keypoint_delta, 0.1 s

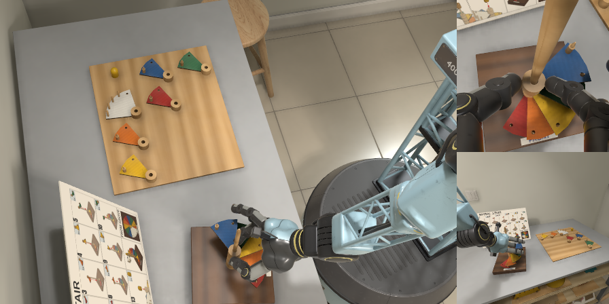R 104 1294 436, -65 75 15, 19 -3 98, 28, tips 0 -26 176, 30 94 176, 0 25 178, -30 95 176. Camera 1433, 5 88 47, 100 -6 0

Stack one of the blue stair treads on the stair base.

R518481499498501486503500513t500491500i500511494m500508500r500510494
